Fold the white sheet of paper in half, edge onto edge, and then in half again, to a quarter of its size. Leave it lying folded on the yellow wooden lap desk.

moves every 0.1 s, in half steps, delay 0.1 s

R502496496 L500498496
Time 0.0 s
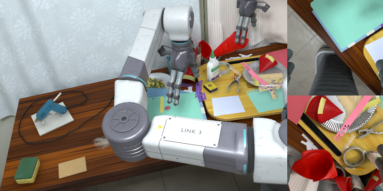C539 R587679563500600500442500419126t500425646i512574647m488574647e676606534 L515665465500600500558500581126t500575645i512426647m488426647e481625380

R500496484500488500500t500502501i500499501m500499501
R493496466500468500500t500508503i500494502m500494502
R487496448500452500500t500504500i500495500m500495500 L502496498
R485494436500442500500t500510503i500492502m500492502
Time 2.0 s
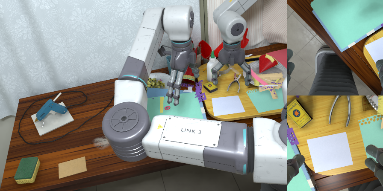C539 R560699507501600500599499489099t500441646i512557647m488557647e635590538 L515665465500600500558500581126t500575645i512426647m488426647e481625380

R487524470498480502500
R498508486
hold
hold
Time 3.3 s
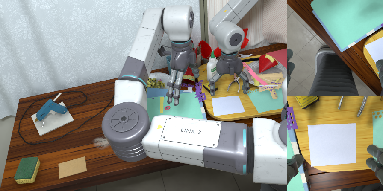C539 R557704502500600500600500501101t500440646i512558647m488558647e626591537 L515665465500600500558500581126t500575645i512426647m488426647e481625380

R494534492500502500500e476532508
R494532494e474518503
R498534496e472520501
R502532498
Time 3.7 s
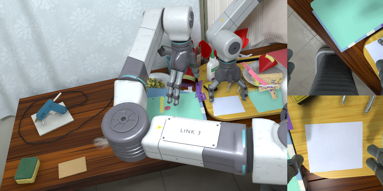C539 R556712501500600500600500499101t500440646i512558647m488558647e622596539 L515665465500600500558500581126t500575645i512426647m488426647e481626380

R502524498
R502516498
R500506498
hold
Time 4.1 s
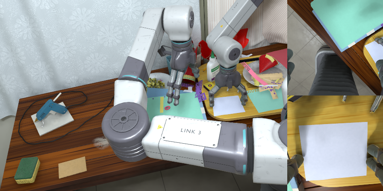C539 R556717501500600500600500499101t500440646i512558647m488558647e618599539 L515665465500600500558500581126t500575645i512426647m488426647e481625380

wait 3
R502500498
hold
R500502498
hold
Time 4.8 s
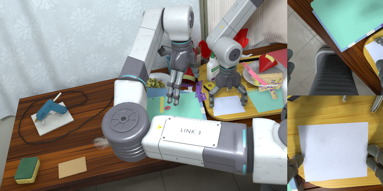C539 R556717501500600500600500499101t500440646i512558647m488558647e618599539 L515665465500600500558500581126t500575645i512426647m488426647e481625380

hold
hold
R502502498i500499500m500499500
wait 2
Rt500501500
hold
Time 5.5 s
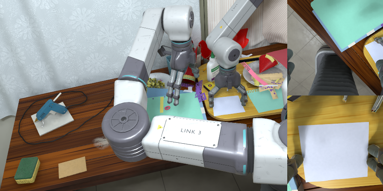C539 R556717501500600500600500499102t500440646i512559647m488559646e618599539 L515665465500600500558500581126t500575645i512426647m488426647e481625380

hold
Rt500506500i500494500m500494500
Rt500510500i500490500m500495500
R502500498t500505500i500494500m500494500
Ri500494500m500494500
Rt500501500i500495500m500494500
Rm500494500
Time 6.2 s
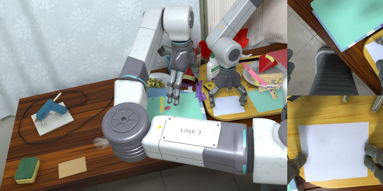C539 R556717500500600500600500499091t500445645i512553646m488554646e618599539 L515665465500600500558500581126t500575645i512426647m488426647e481625380

Rt500503500
Rt500504500
Rt500501501i500497501m500497501
R502502498t500504501i500494501m500494501
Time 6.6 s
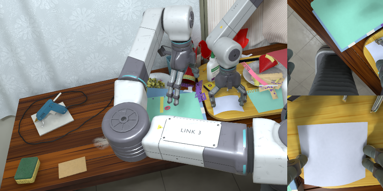C539 R556717500500600500600500499087t500447645i512551646m488551646e618599539 L515665465500600500558500581126t500575645i512426647m488426647e481625380

Rt500508501i500491501m500491501
R500502500t500509500i500490500m500491500
R500502500t500508500i500491500m500491500
hold
hold
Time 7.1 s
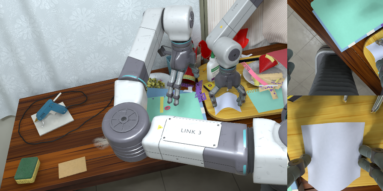C539 R556717501500600500600500499074t500453646i512544646m488544646e618599539 L515665465500600500558500581126t500575645i512426647m488426647e481625380

R502502498
Rt500501499
Rt500504499i500494500m500495500
Rt500508499i500491500m500492500
Rt500508500i500490500m500491500
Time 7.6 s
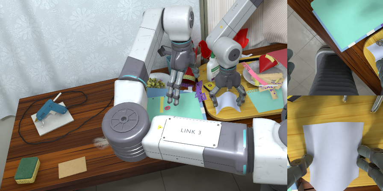C539 R556717501501600500600499499069t500456645i512543646m488542646e618599539 L515665465500600500558500581126t500575645i512426647m488426647e481625380

Rt500508500i500490500m500491500
Rt500508499i500490499m500491499
Rt500507499i500491499m500491499
Rm500494500
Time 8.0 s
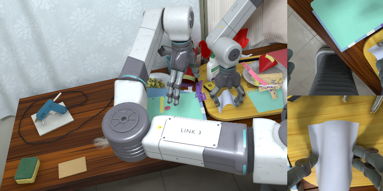C539 R556717501500600500600500499051t500465645i512533646m488533646e618599539 L515665465500600500558500581126t500575645i512426647m488426647e481625380

R502500498t500502500i500496500
hold
Rt500497501i500500501m500500501
Rt500499501i500500501m500499501
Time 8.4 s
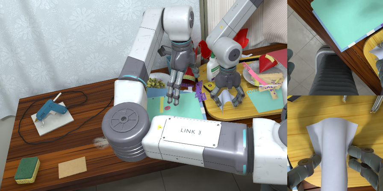C539 R556717501500600500600500499042t500469644i512528645m488529646e618599539 L515665465500600500558500581126t500575645i512426647m488426647e481625380

Rt500503500i500497500m500496500
Rt500507499i500494499m500493499
Rt500508499i500494499m500492499
Rt500507499i500494499m500493499
